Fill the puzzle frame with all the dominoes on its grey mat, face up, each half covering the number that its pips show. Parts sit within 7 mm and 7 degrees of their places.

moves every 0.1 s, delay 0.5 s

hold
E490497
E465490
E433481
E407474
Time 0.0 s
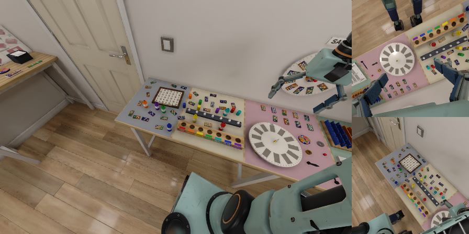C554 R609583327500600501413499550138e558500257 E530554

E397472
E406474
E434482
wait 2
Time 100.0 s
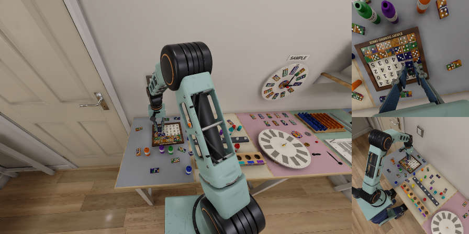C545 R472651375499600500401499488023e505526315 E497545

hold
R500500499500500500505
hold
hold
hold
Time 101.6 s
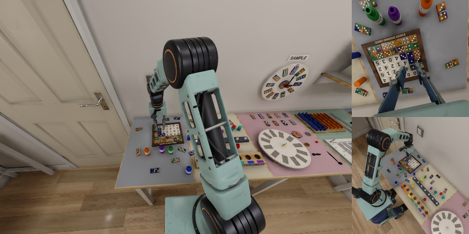C545 R476643375499600500401499487031e509521312 E497545

R564498511499497499500
R565500511500496499500
R564500511500496500500
R565500511500497500500
R565501511500497500500
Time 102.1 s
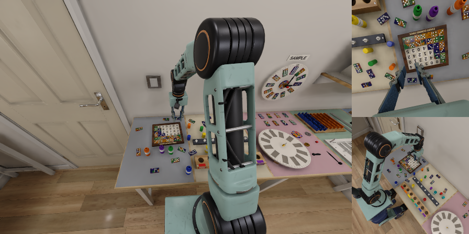C545 R508632381499600500402499481031e524516308 E497545

R564501511500497499500
R565500511500497499500
R564502510500496500500
R564505510501496500500
R566513511501497499500
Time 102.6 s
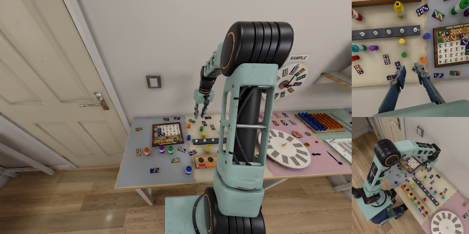C545 R540632387498600500403498475031e535517311 E497545

R563522510500497499500
R553529509
R543530507501498499500
R527525505
R513518503
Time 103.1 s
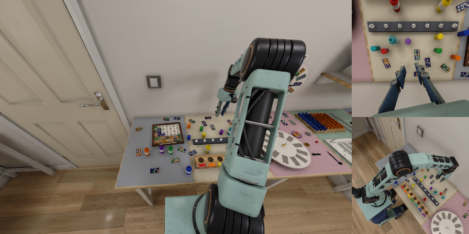C545 R576634393498600500405498468031e551524317 E497545

R503510502
R501505500
hold
R499501500500500500500
hold
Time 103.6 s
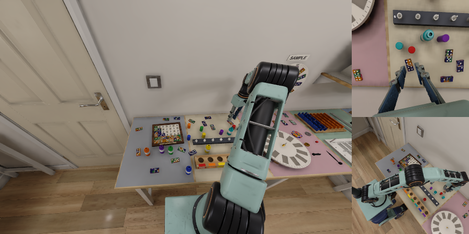C545 R599649397499600500407499464031e566541326 E497545

hold
hold
R500505501500499500500
R499510502
R499512502500499500500
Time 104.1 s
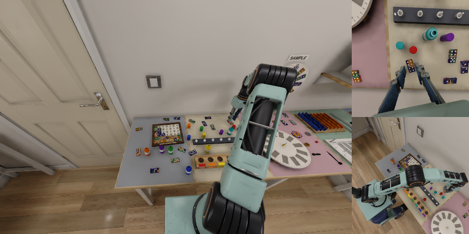C545 R600650397499600500407499464031e566541326 E497545

R499511501
R500508500
R500505500
hold
hold
R500500500500500500490
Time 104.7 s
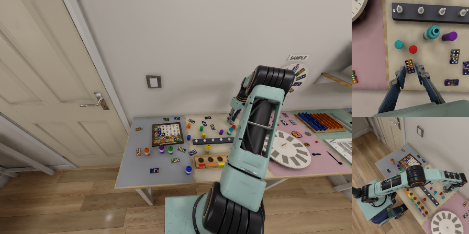C545 R599654398499600500407499463031e567544328 E497545

hold
hold
hold
R500500500500500500497
hold
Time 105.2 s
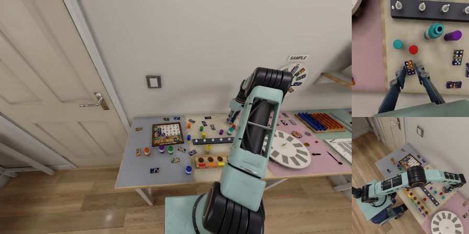C545 R599656398499600500407499463031e567544328 E497545

hold
R500493500
R498484499
R490474498500501500500
R479468496
R464464494500502500500
R451465492500503500500
R443471491499503500500
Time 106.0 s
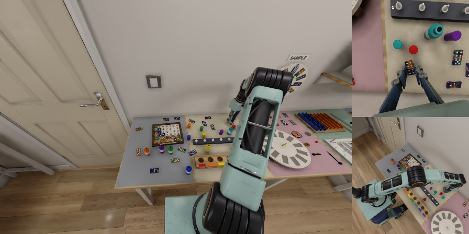C545 R599654398499600500407499463023e566543327 E497545

R440479490499503500500
R438489490499504500500
R438496489500504501500
R439500489500503501500
R439500490499503500500
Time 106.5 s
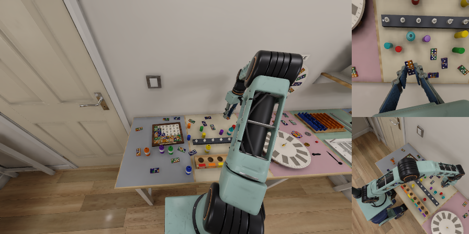C545 R581636395500600501406500467023e553527319 E497545

R438500490499504500500
R438500490500504501500
R440500490500504501500
R439500490500503501500
R437502490500503501500
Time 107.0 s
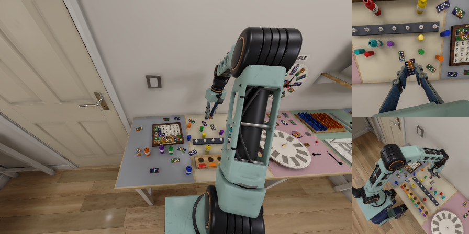C545 R551632389500600501404500473023e541519313 E497545

R439504489500504500500
R440514489499504500500
R441523490499503501500
R448530492500503501500
R459530493
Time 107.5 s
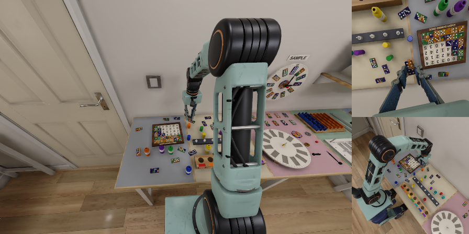C545 R514632382499600501402499480023e525516308 E497545

R474525495500501500500
R488517498
R496510500501501501500
R499505500
hold
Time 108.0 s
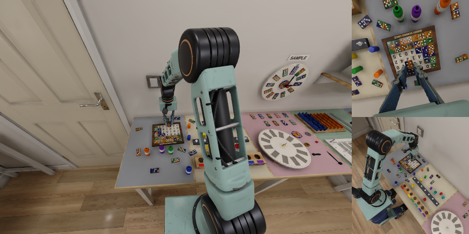C545 R483643377500600500401500487023e510522313 E497545

hold
hold
hold
hold
R501502501
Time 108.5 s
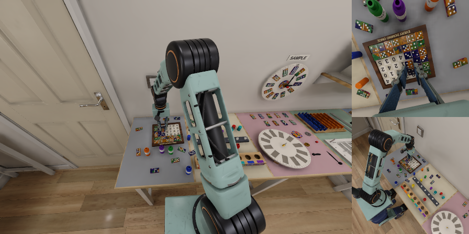C545 R478650376499600501401500488023e508524315 E497545

R501504501500499500500
R500504501
R500503500
R500503500
R500504500
R499502499
R498501498
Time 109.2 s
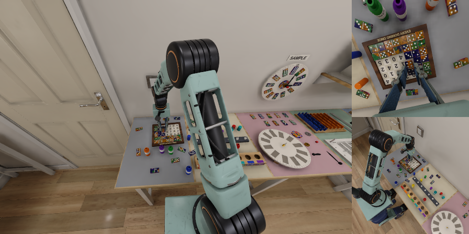C545 R478651376499600500401499487023e508525316 E497545

hold
R500500500499500500505
hold
R500500500500500500500
hold
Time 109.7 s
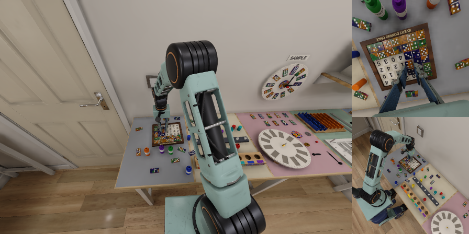C545 R478653376499600500401499487023e507525316 E497545

hold
hold
R500493500500500500526
R498485500
R489475501500499500500
